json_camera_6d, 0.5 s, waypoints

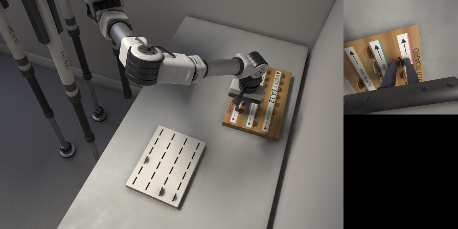R 255 -23 1178, 0 58 81, -94 -28 20, 22. Base. Camera 978, 0 -59 -81
{"arm": {"position": [0.255, -0.023, 1.178], "rotation": [-0.346, 0.762, -0.548, -0.938, -0.282, 0.199], "gripper": 0.022}, "base": [0.000, 0.000, 0.000]}

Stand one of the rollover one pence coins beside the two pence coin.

{"arm": {"position": [0.245, -0.047, 1.153], "rotation": [-0.345, 0.762, -0.548, -0.938, -0.282, 0.200], "gripper": 0.022}, "base": [0.000, 0.000, 0.000]}
